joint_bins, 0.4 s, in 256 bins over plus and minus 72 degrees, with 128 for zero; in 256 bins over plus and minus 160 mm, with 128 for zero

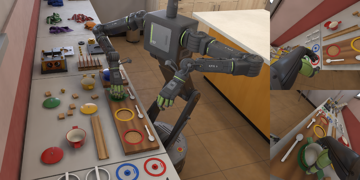R joints 58 51 -91 124 49 -46 14, 344 -84 64, 1 -4 -100, 41 91 -3, 95, tips 15 -11 123, 21 98 125, 4 99 125, -13 96 121, -27 92 108. L joints 89 91 -92 135 61 -63 51, 384 336 230, 0 0 -100, -100 0 0, 23, tips 15 -28 124, 24 -66 126, 6 -65 125, -10 -40 66, -21 -39 59. Torso joints 457. Base. Camera 1114 915 936, -56 -61 -56, -76 65 4

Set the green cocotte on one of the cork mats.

128 128 128 128 128 128 128 255 126 117 122 128 146 120 128 142 123 129 144 124 128 142 121 128 128 128 128 128 128 128 61 128 128 128 128 128 128 128 128 128 128 128 128 128 128 128 128 128 128 128
